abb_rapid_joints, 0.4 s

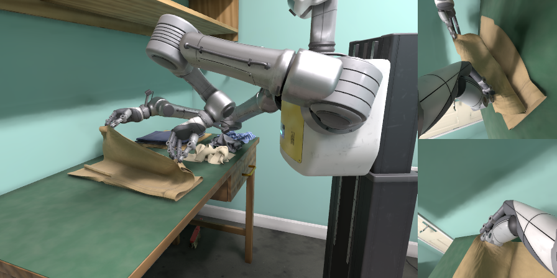R joints 29 59 -20 105 62 -31 83, 744 -312 962, 35 87 -34, 93 -37 0, 0, tips 17 40 135, 26 53 135, 9 56 136, -11 51 131. L joints 113 5 -92 99 -114 100 -107, 457 -106 889, 29 64 -71, -88 46 6, 0, tips 17 -39 134, 26 -52 135, 8 -52 136, -11 -52 132. Torso joints 609. Base. Camera 343 752 1171, 1 -97 -25, -100 -1 -1
T_ROB_R: MoveAbsJ [28.6,59.0,-20.4,104.6,61.7,-30.9,83.0], vmax, fine, tool0;
T_ROB_R: g_MoveTo 0.0;
T_ROB_R: Set_thumb [16.7,40.3,135.4];
T_ROB_R: Set_index [25.8,53.0,135.4];
T_ROB_R: Set_middle [9.5,55.6,135.6];
T_ROB_R: Set_ring [-11.1,51.3,131.1];
T_ROB_L: MoveAbsJ [113.4,4.5,-92.0,99.5,-114.2,100.4,-106.8], vmax, fine, tool0;
T_ROB_L: g_MoveTo 0.0;
T_ROB_L: Set_thumb [16.6,-38.7,133.6];
T_ROB_L: Set_index [25.8,-52.1,135.1];
T_ROB_L: Set_middle [7.5,-52.4,136.0];
T_ROB_L: Set_ring [-11.1,-51.8,131.5];
Set_torso [608.7];
Set_base [0.0,0.0,0.0];

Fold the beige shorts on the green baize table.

T_ROB_R: MoveAbsJ [31.2,58.4,-20.2,105.2,60.0,-33.7,85.7], vmax, fine, tool0;
T_ROB_R: Set_thumb [23.4,87.8,107.9];
T_ROB_R: Set_index [17.8,27.6,121.1];
T_ROB_R: Set_middle [5.7,42.3,128.3];
T_ROB_R: Set_ring [-11.1,51.4,131.0];
T_ROB_L: MoveAbsJ [114.5,6.7,-91.2,100.9,-113.3,100.6,-107.6], vmax, fine, tool0;
T_ROB_L: Set_thumb [22.6,-80.5,111.1];
T_ROB_L: Set_index [17.9,-27.8,121.8];
T_ROB_L: Set_middle [5.3,-38.5,127.9];
T_ROB_L: Set_ring [-11.1,-51.7,131.5];
